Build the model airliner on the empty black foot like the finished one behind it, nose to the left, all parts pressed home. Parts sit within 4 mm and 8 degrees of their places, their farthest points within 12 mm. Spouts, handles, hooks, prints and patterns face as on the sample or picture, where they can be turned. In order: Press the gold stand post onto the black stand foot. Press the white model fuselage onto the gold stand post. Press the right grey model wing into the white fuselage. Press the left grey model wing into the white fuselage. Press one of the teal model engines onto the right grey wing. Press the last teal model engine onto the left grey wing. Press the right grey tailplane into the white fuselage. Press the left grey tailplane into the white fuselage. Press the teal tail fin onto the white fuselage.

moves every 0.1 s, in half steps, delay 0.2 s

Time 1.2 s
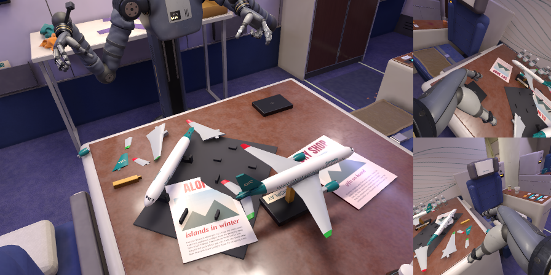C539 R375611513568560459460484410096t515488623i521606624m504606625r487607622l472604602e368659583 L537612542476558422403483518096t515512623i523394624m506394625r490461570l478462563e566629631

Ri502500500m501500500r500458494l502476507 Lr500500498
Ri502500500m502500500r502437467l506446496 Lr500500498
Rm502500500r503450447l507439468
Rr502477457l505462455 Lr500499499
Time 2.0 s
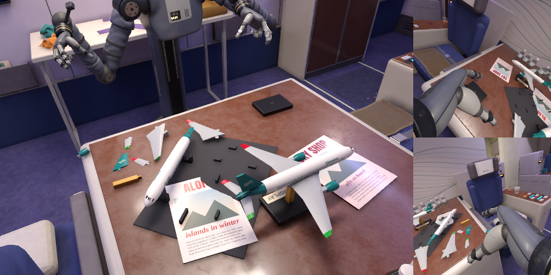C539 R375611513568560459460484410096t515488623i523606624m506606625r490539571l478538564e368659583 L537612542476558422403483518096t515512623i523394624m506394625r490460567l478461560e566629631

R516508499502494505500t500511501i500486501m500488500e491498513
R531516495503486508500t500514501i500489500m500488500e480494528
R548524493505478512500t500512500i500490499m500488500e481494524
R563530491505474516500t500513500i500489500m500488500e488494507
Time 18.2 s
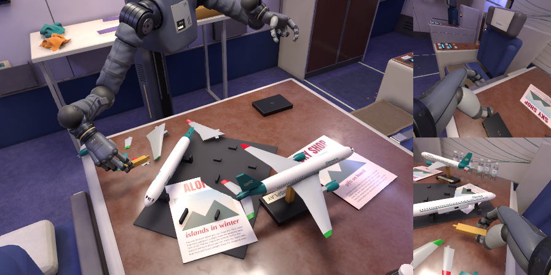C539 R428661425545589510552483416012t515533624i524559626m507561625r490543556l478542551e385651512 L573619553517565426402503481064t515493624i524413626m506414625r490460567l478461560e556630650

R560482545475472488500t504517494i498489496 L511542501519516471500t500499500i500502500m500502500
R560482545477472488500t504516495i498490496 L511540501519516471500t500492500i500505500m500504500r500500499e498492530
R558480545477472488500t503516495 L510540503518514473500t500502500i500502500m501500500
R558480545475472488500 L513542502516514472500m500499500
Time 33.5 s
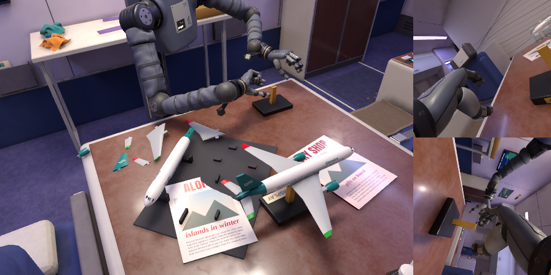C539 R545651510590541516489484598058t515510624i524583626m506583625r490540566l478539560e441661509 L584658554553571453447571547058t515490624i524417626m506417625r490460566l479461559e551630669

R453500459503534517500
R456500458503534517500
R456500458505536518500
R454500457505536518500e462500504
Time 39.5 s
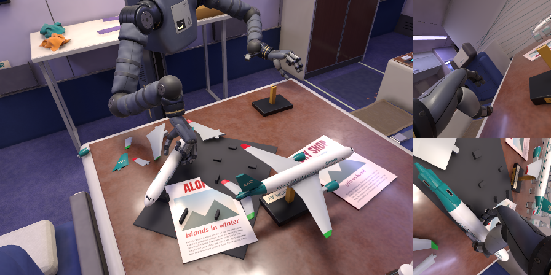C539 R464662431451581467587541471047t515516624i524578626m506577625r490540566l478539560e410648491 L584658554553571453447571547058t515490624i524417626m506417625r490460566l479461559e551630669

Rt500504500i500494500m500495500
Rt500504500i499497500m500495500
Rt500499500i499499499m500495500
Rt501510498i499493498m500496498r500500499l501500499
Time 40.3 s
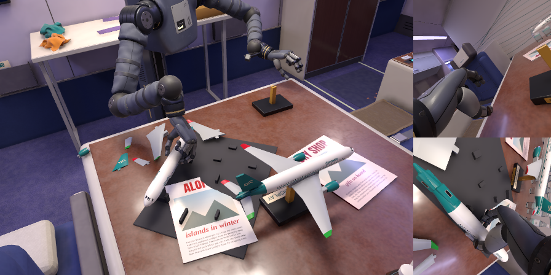C539 R464662431451581467587540471034t515520624i524570625m507569625r490540565l479539558e410648491 L584658554553571453447571547058t515490624i524417626m506417625r490460566l479461559e551630669

R500484500m500488496l500500498
R499476502r500500497l500500498
R499472502
R500472500498500499500m499487495r500501497l500501498
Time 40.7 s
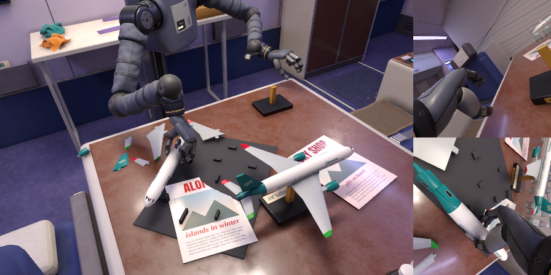C539 R464661431451581468587541471033t515522624i524570625m506569625r490540561l479539555e410648491 L584658554553571453447571547058t515490624i524417626m506417625r490460566l479461559e551630669

R500474500
R500482500
R499490502t504528492r499501498l500501499
hold
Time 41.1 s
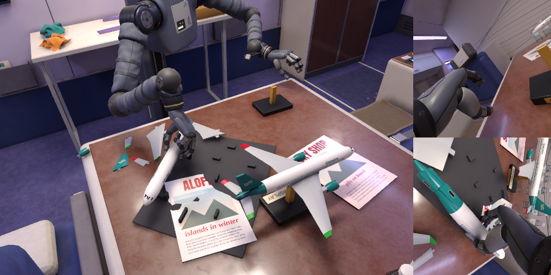C539 R464655431452581467587540471033t514522624i524570625m506569625r491541558l479540553e411646489 L584658554553571453447571547058t515490624i524417626m506417625r490460566l479461559e551630669

hold
Rr500502499l500501499
R502496501500498500500 Lt500504500i500496500m500496500
R507492508501494498500 L499494502t500508500i500492500m500492500
R514486516501490498500 L498490504
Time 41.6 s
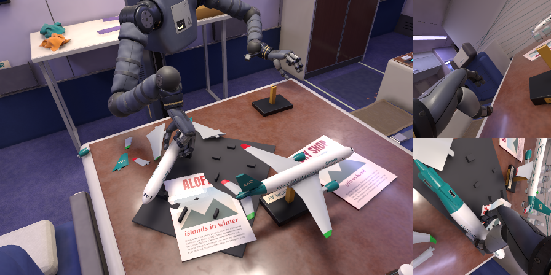C539 R464655431452581467587540471032t514522624i524570626m506569625r490542556l478541552e411646488 L584658554553571453447571547058t515490624i524417626m506417625r490460566l479461559e551630669

R527478527502482496500
R538470537503472495500e505488489 L499496502
R546464543505466494500e494472477
R548460546505464494500e485458468
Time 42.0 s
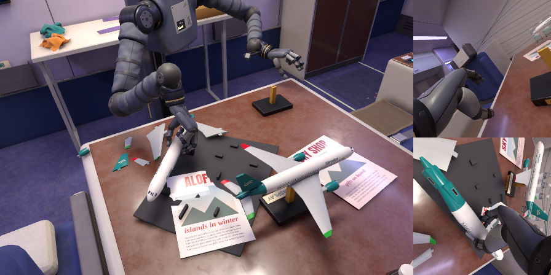C539 R467652434455582465589539478032t515522624i524570626m506569625r490543556l478542551e412645488 L584657554553571453447571547073t515497624i524409626m506409625r490460566l479461559e551629669

R551460550505462494500e486452464 L501500503
R551460550507462495500e491450464
R552460548508462493500t497527491i498481495m500490496e495448464 L501500503
R552460548506462492500e502452470
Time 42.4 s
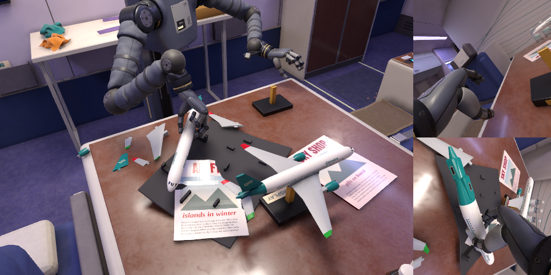C539 R478645443468585458593536503032t519522624i524571626m506567625r490543556l478542551e410638482 L584657554553571453447571547074t515498624i524409626m506409625r490460566l479461559e551629669

R550460547506460492500e518470478
R550460547508460493500t494526492i498480494e528476480
R552466548508460493500e529476481
R552472548506462492500t492525492i498479494e535488488
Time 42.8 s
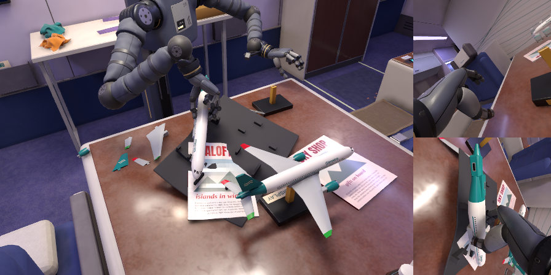C539 R489637453483588455590533530031t521524624i524573626m506567625r490543556l478542551e412628475 L584657555553571453447571547074t515498624i524409626m506409625r490460566l479461559e551629669

R552482553507460490500
R554490553509460491500
R552498553509460491500t492525492 L500500500
R551502554507460490500
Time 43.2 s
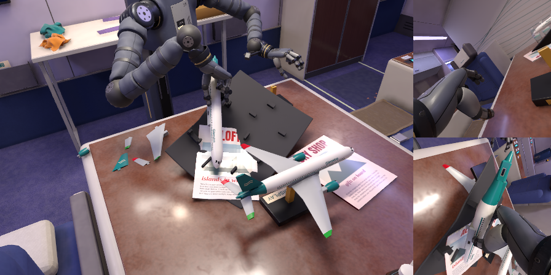C539 R500632464498590457579527554031t520524624i525573627m506567625r490543556l478542551e420625472 L584657555553571453447571547074t515498624i524409626m506409625r490460566l479461559e551629669

R551504554506460492500
R553504555508462493500t503525493i497482495
R553504555508462493500
R553504555508462493500t505525493m500488495
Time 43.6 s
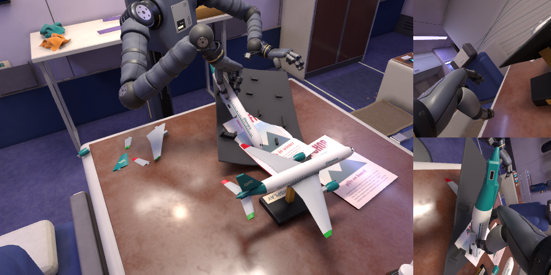C539 R512633476514592464562520576030t510524623i525570626m506568625r490543556l478542551e430628474 L584657555553571453447571547074t515498624i524409626m506409625r490460566l479461559e551629669

R553504555508462493500
R553504555508460493500
R553504555508460493500
R557504557509460491500t498527492i497482494m499492496 L497500501500500500500
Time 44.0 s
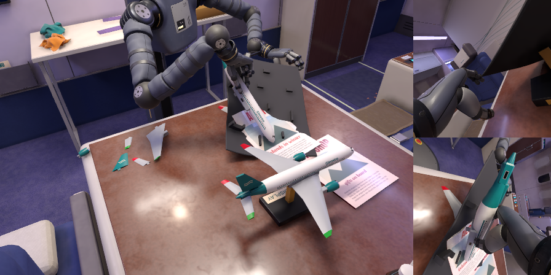C539 R524634487527593474540514591031t515523624i525571626m507567625r490543556l478542551e442631476 L584657555553571453447571547074t515498624i523409626m506409625r490460566l479461559e551629669

R558504558511460492500 Li501500500
R556506559511460492500
R556506559511458492500m500495498
R556506559512456493500 Li502501500
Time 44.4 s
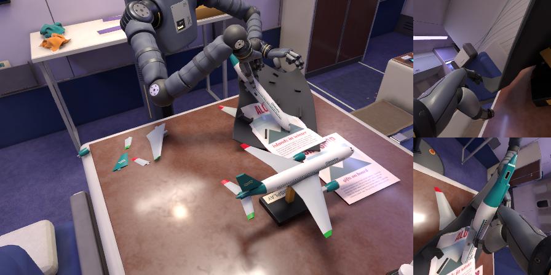C539 R536635499536592485515510598030t517522624i524570626m506564624r490543556l478542551e455631481 L584657555553571453447571547074t515498624i523408625m506409625r490460566l479461559e551629669

R557506560514456494500e558482522
R556510559514458494500 L500502500i502502500
R550512552512464495500 Li502503500
R543518548511468496500t505531491i498484495m499493497
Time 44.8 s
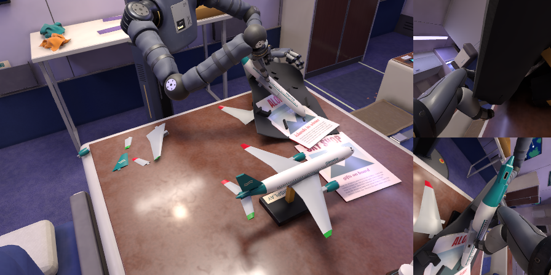C539 R547636511541591500487506599030t513521624i524569626m506563624r490543556l478542551e467628486 L584656555553570453447571547075t515498624i523407625m506409625r490460566l479461559e551629669

R530522530510478498500t508525492i498485496m499494498
R514520512504490500500t504508498m500493499 L497502496
R504516502502496501500t501485508i501507504m501505505r500497510l501497509 Li501503501
R500510500t501488507i502504503m501502504
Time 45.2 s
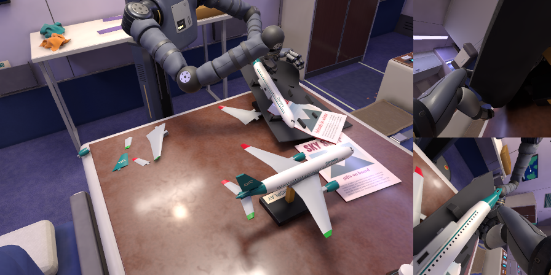C539 R557639521543589514466502594000t514547617i522554621m505556621r490543556l478542551e477626492 L584657555553571453447571546075t515498624i524408625m506409625r490460566l479461559e551629670

Rt501493505i501502503m500500503
Rt500503501i501498501m500496501r500500503
Rt500505500i500496500m500495500 L500500500500500500500i501502500
Rt500505500i500495500m500494500
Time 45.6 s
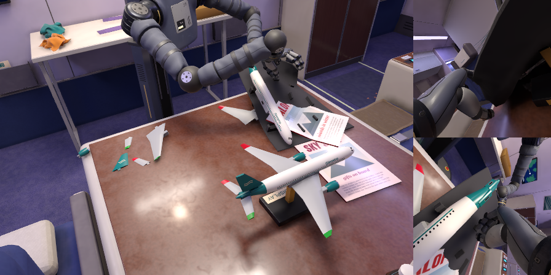C539 R557641521542589515465501593007t515536624i524557625m506558625r490540565l479539559e478626493 L584657555553571453447571547074t515498624i524409626m506409625r490460566l479461559e551629669

Rt500505500i500495500m500494499
Rt500505500i500495500m500494500 Li501501500
Rt500505500i500495499m500495500
Rt500506499i499497499m500497499
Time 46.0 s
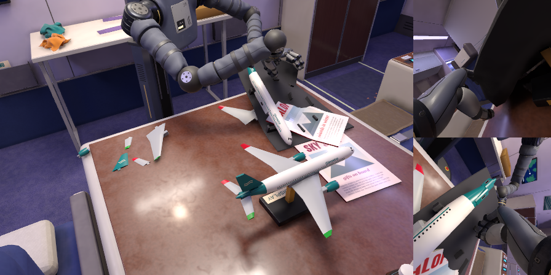C539 R557641521542589515465501594000t515541625i524553626m506552626r490540566l479539560e478627493 L584656555553570453447571546074t515498624i524409626m506409625r490460566l479461559e551629669

Rt501517494i498492497m499492495r500500498l500500498
Rt503529487i496486494m498485491r500500497
Rt503533485i495484493m497483491r500500497l501500497
Ri493486494m498484491r500500497l501501497
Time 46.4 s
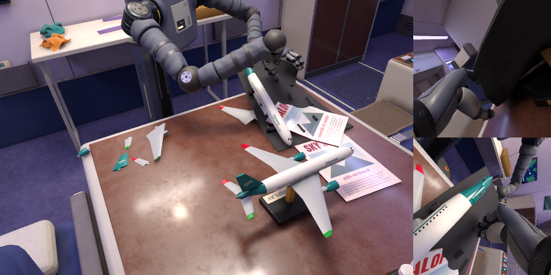C539 R557641521542589515465501594000t515543626i524550625m507550626r490540566l479539560e478627492 L584657555553570453447571546074t515498624i524409625m506409625r490460566l479461559e551629669

Rr500500497
Rm498485491r500500497l500500498
Rr500500497l500500498
Rl500500498
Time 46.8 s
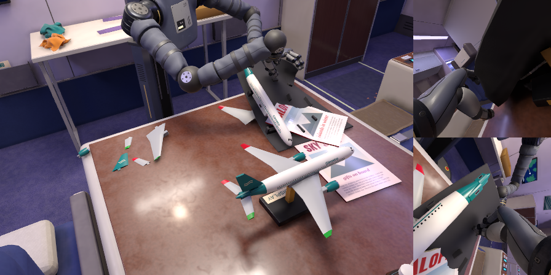C539 R557641521542589515465501594000t516547624i526546624m506548626r490540562l479540556e478627492 L584657555553570453447571546074t515498624i524409625m506409625r490460566l479461559e551629669

Rr500501497l500501498 Li500501500
Rl500501498
Rl500501498
Rr500501499
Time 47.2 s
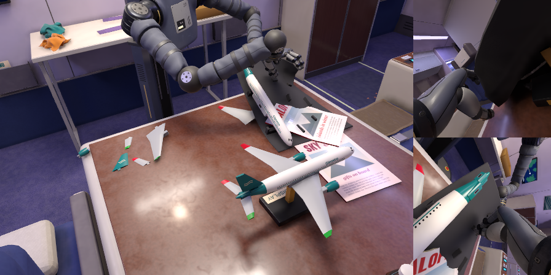C539 R557641521542589515465501594000t516547624i526546624m506548626r490540559l479540553e478627492 L584657555553570453447571546074t515498624i524409625m506409625r490460566l479461559e551629669

Rl500501499
Rr499501499
Rr499501499
Rr499501499 Li501502500
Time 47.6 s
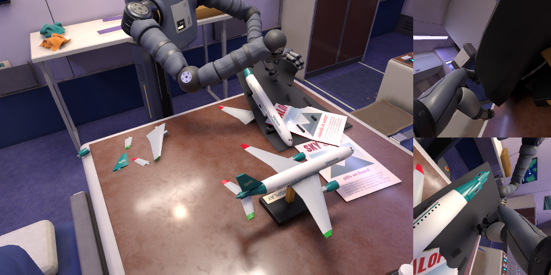C539 R557641521542589515465501594000t516547624i526546624m506548626r490541557l478541551e478627492 L584657555553570453447571546075t515498624i523408625m506409625r490460566l479461559e551629669

Rr500501499
hold
hold
hold
